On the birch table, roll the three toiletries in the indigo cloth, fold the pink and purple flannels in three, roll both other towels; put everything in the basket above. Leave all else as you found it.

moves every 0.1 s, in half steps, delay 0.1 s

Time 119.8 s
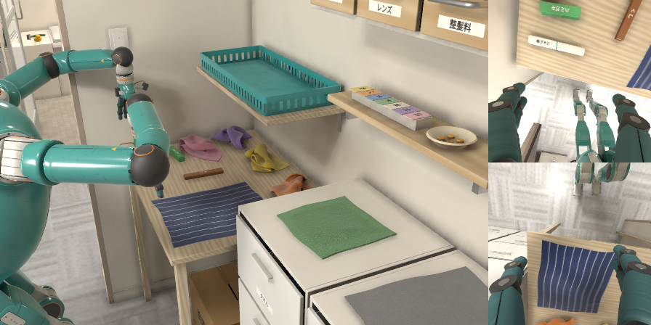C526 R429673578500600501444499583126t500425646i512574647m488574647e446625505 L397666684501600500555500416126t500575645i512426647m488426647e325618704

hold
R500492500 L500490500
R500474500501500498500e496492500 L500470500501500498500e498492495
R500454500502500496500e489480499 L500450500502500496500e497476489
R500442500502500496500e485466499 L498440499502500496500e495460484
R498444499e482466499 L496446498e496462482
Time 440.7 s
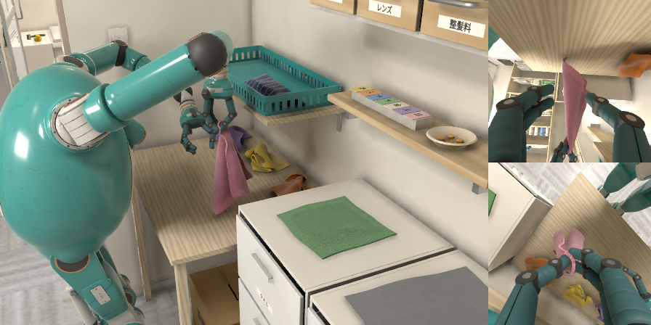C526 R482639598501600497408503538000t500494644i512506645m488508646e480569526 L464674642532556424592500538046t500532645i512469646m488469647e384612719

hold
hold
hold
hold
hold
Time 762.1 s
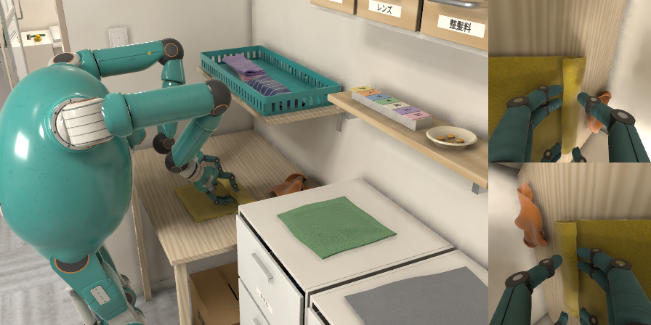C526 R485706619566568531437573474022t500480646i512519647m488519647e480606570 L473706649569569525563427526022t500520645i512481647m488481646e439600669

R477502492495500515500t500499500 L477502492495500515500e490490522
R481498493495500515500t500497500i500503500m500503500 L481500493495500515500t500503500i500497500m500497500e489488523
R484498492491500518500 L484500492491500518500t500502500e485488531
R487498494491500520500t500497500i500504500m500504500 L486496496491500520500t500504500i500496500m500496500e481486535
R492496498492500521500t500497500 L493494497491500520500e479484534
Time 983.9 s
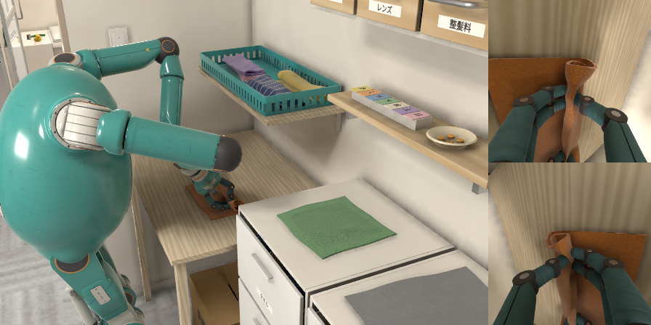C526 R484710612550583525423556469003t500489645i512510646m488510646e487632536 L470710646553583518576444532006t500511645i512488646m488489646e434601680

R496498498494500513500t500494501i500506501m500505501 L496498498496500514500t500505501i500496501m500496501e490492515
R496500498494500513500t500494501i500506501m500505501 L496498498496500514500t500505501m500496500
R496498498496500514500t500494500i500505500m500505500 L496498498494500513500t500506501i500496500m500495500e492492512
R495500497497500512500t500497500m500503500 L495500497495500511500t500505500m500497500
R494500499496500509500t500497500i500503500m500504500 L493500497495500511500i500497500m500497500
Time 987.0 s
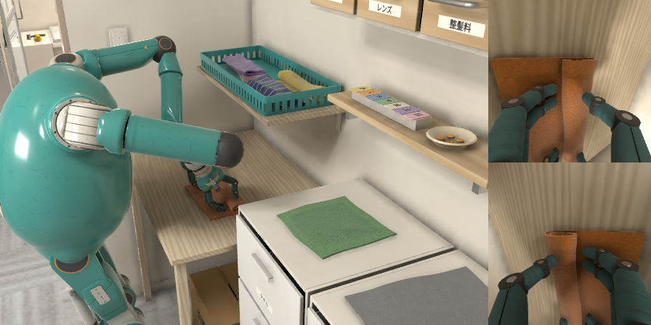C526 R485709612546586523420551468038t500472646i512527647m488527647e487630536 L469709646548586516579449533037t500528646i512474647m488474647e431602685

hold
hold
hold
R502496501496500509500t500498500i500502500m500502500 L501498503497500512500t500502500i500498500m500498500
R504494502491500520500t500496500i500504500m500504500 L505494504492500521500t500503500i500497500m500497500
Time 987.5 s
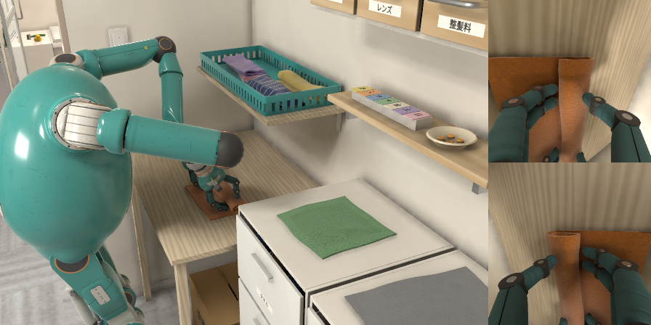C526 R485709613544587522419549467038t500472646i512527647m488527647e488629536 L470709647546587516581452533038t500528646i512473647m488473647e431601685

R507490503489500523500e505466504 L509488504489500523500t500504500i500496500m500496500
R510490502491500524500e505470504 L510490502489500523500
R512488503491500524500t500497500i500503500m500503500 L512490503491500524500t500504499i500496499m500496499e500470491
R512494503491500524500t500498500 L511496505491500524500t500502499e499486497
R516494508491500524500 L516494508489500523500e499490497
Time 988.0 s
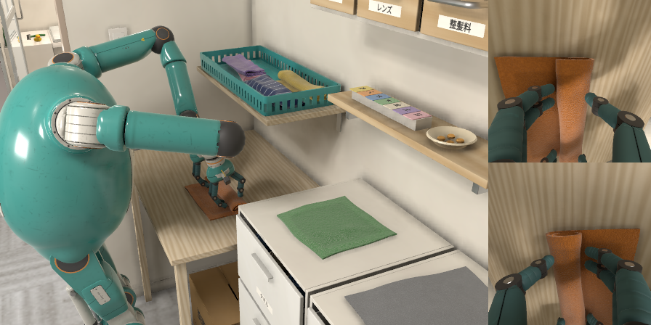C526 R488706614523596514411526463047t500467646i512532647m488532647e489623537 L472707648525597507589474537048t500533645i512468647m488468646e431593683

R518500509491500524500 L518498509491500524500i500499500m500499500
R522500510491500524500 L521502508491500524500
R523500508489500523500i500499500m500499500 L523502507488502525500
R521502508489500523500 L521502508488502525500t500496500i500503500m500503500
R516504508491500524500t500501500 L514504507491500524500t500498500i500502500m500502500
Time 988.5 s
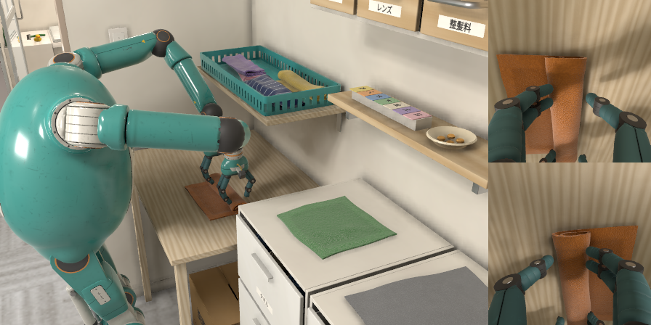C526 R492706615502600505408504462048t500467646i512532647m488532647e488622541 L477707650505600498592496538049t500533645i512467646m488467646e431596684

R513508506493500519500i500499500m500499500 L509508504493500519500t500495500i500504500m500504500
R507512503496500514500 L506512501494500513500t500499500i500502500m500502500
R506516501496500509500t500505499i500496499m500495499 L504516502495500511500t500495499i500504499m500504499
R505518503496500509500t500503500i500497500m500497500 L504518502495500511500t500500501i500501500m500502500
R504516502496500509500t500505499i500496499m500496499 L504516502496500509500t500496500i500503500m500503500
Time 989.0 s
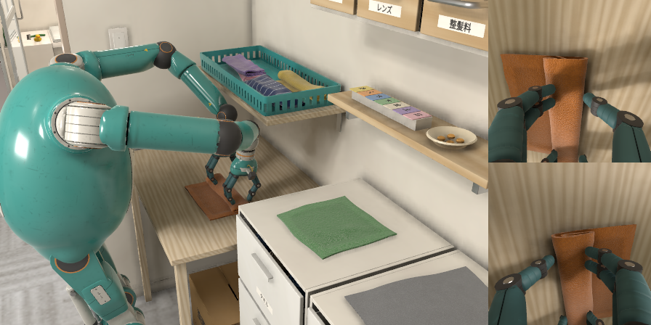C526 R495710616487599499408487462043t500469645i512530647m488529647e486627548 L479710650489599492592513538040t500528645i512472646m488471646e432606683

R502512501496500509500t500502500i500497500m500498500 L504512502496500509500t500492498i500506499m500506499
R500506500497500507500t500505499i500496499m500495499 L500508500497500507500t500485496i500512498m500511498
R498504499t500511497i500491498m500491498 L498504499498500504500t500485495i500513497m500513497
R498502499498500504500t500516495i500487497m500487497 L498502499499500502500t500488496i500512497m500511497
R496502498498500504500t500514496i500488497m500488497 L496502498498500504500t500492498i500509498m500509498
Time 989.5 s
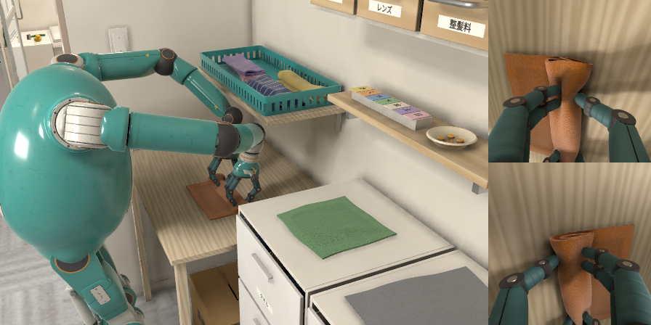C526 R494712617479598496410479463024t500480643i512522645m488521645e484630552 L479712650482598488590521538014t500513641i512483644m488482644e433612682

R496502498498500504500t500511497i500490498m500490498 L496502500500500504500t500498501i500504500m500504500
R496502498498500504500t500507499i500492499m500492499 L496502500500500504500t500498501i500503500m500504500
R496500498498500504500t500506499i500493499m500493499 L495502497498500504500t500497500i500504500m500505500
R495500497498500504500t500507499i500493499m500493499 L493502497498500504500t500495499i500506499m500506499
R495500497498500504500t500508498i500492498m500492498 L492500498497500505500t500492497i500508498m500508498
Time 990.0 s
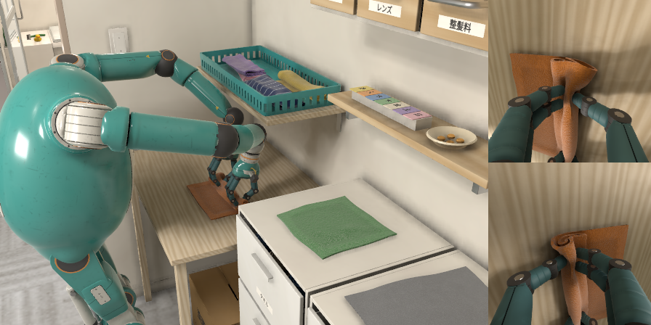C526 R493712616476597494410475463009t500488642i512514644m488514644e484631552 L478712650479597487589525537009t500512642i512486644m488485645e433613681

R495500497497500505500t500509497i500492498m500492498 L492500498497500505500t500491497i500508498m500508498
R495500497497500505500i500491498m500492498 L495502497498500504500m500508498
R496500498498500504500t500509496m500491497 L496502498498502504500t500491497i500508498m500508498
Lm500509497
Rt500510496i500491497 Lt500490496i500509497
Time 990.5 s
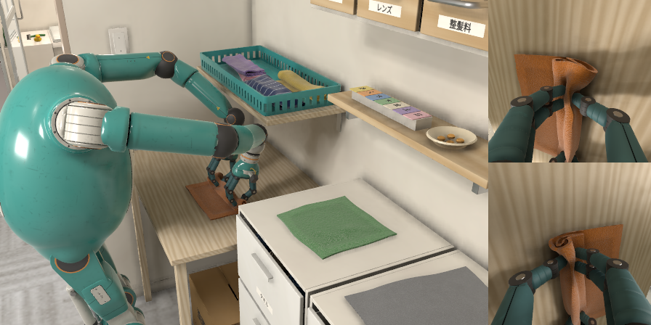C526 R492712616472596493411472463007t500488643i512513645m488512645e484631553 L477712649475596486589529536007t500511643i512487645m488487645e433614681

Lm500509497
hold
Rm500491497
R498500499504500491500 L497500501504498491500m500510497
R495498497509500482500 L497498501509498482500
R495496496508500477500t500511496e515476463 L496496498510500478500i500509497
R495498496508500477500i500491497 L496498498510500478500t500489496
R496498498509502482500 L497498501509500482500i500509497
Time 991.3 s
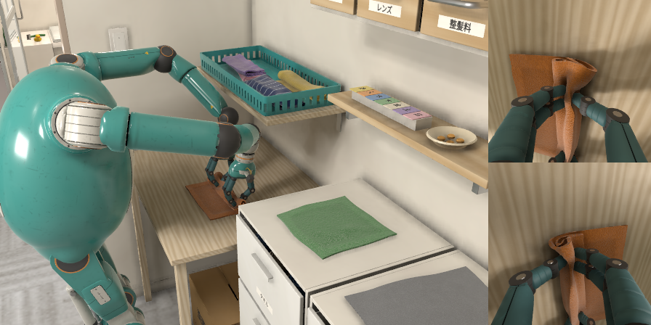C526 R491711615486599498409486462007t500488643i512513645m488512645e487627546 L476711649488599491591515538006t500511643i512488645m488488646e432607684

R498496499507502486500i500491497m500491497 L499496502505500485500
R500496500506500487500t500512495 L500498500504500486500t500488495i500510497m500510496
R500496500504500486500i500491497 L500498500507500486500e502472490
R500496500506500483500m500491497 L502496501509500482500
R501496498508500477500i500490497 L502494501510500478500i500510496
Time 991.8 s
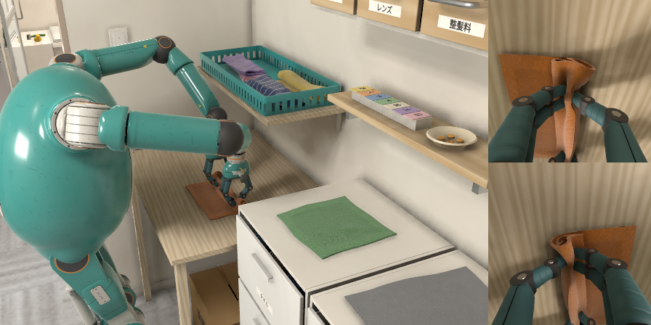C526 R491710615500600504407502462007t500488644i512512645m488511645e488624542 L476710649503600498592498538006t500511644i512488646m488488646e432599683

R501496498509500476500 L499494502511500477500m500511496e503468488
R502492501510500474500t500513494m500490496 L500492500510500474500t500487494e497482501
R502492501510500474500 L499494502510500474500e492498512
R502492501510500474500i500491496 L503492504510500474500e489510519
R502494501510500474500m500491497 L504492502513500473500e491518520
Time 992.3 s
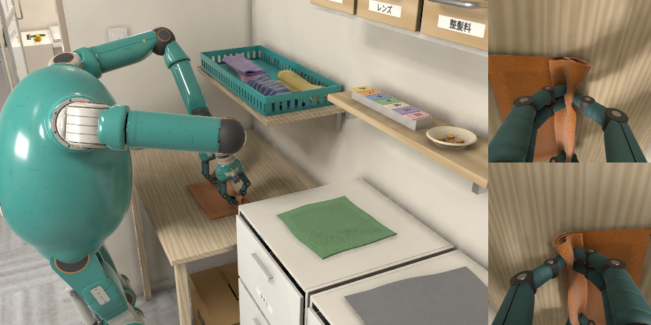C526 R492708616524596514411528464006t500487644i512511645m488510645e488622539 L477708650526596507589473536006t500511644i512489645m488489645e431595684

R503494499511500472500 L504494502514500471500e495522515
R504494500513500468500 L505492503513500468500
R504494502513500468500 L505492503513500468500
R502494501512500470500 L504494502513498468500
R502494501512500470500t500514494 L504496502513500468500e503534499
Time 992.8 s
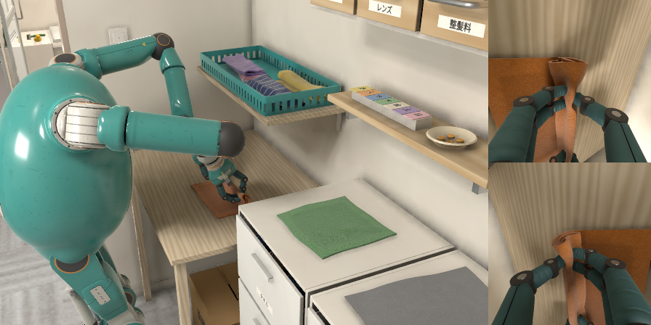C526 R493706616547585523421552468006t500487644i512511645m488510645e488625538 L478706650549585517579448532005t500511644i512489645m488489645e430601687

R502496501511500472500 L502496501511500472500
R502498501510500474500 L500496500509500476500
R500498500509500476500m500491497 L499500497508500477500e517516473
R500498500508500477500i500491497 L499502497510500478500e550474413
R503498499508500477500 L501498498511500477500e564452364
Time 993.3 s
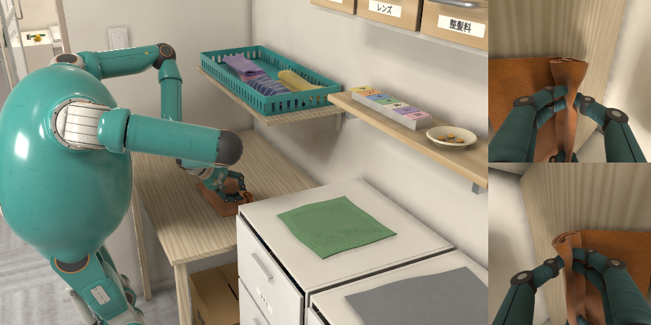C526 R494704617568566532439575476006t500487645i512510645m488509645e486632539 L479705650570567525561426526005t500512644i512490645m488490645e435606678

R501500498508500479500t500515493 L502496501510500478500e548472375
R498502499506500487500 L501498503506498487500e524492432
hold
hold
L500500500500500500500
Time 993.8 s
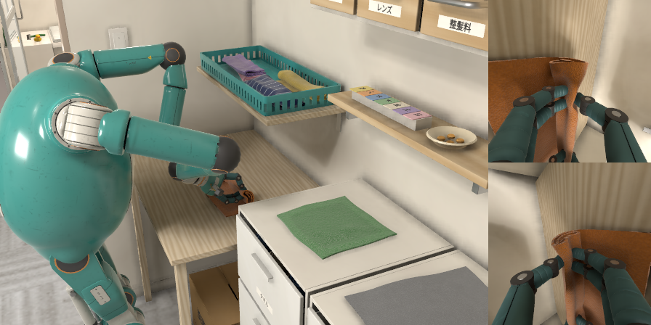C526 R494704617576556535448583480005t500487645i512510645m488509645e485635540 L479704651578556529552417521005t500512644i512490645m488490645e442602661

hold
hold
R498506499 L498506499
R498512499 L498512499
R496516498 L496516498e502514492
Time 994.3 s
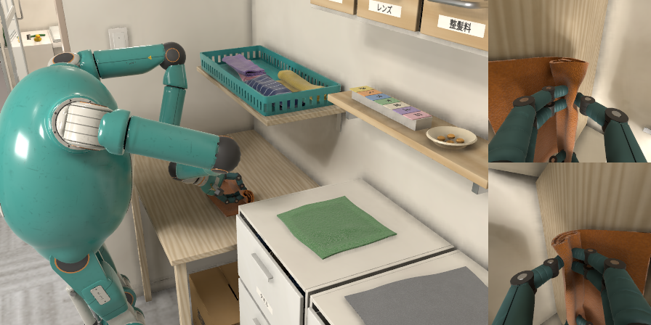C526 R494705616576556535448583480005t500487645i512510645m488509645e485636540 L479705650578556529552417521005t500512644i512490645m488490645e442604661

R495516497 L495516497e504512486
R493512497 L495512497e502510490
R491510496499500502500 L492510498499500502500
R491504496 L492504498499500502500
R489506495498500504500 L488506497498500504500
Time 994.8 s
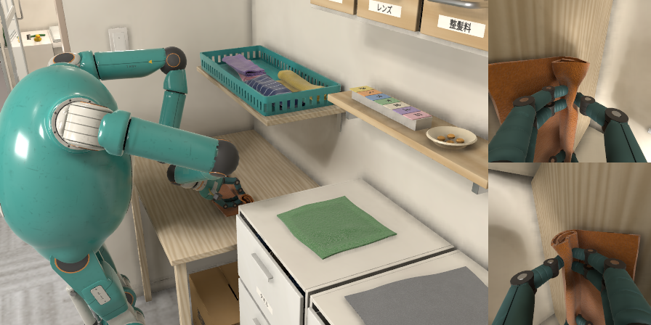C526 R493708616575556535448583480005t500487645i512510645m488509645e484638541 L478708650578556528552417521005t500512644i512490645m488490645e442606659

R491504496497500505500 L489506495497500505500e498504514
R491504496497500507500 L491504496497500507500e494502522
R490504498497500507500 L490504498497500507500e493500523
R490502498497500507500 L490502498497500507500e494498522
R489502495496500509500 L489502495496500509500e493496523
